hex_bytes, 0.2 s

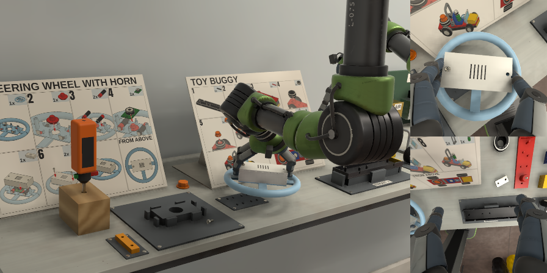R 406 331 1513, -9 99 12, 81 0 59, 126, tips 0 -75 146, 12 74 147, -12 74 147. L 173 448 1261, 2 82 57, 100 2 -7, 110, tips 0 63 146, 12 -65 147, -12 -65 147. Base. Camera 524, 2 28 96, 100 -7 0

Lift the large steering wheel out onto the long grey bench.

8008008008008008000008008008008008008008008008008C497989D7F18008163E5800800800800800800800800800800800800
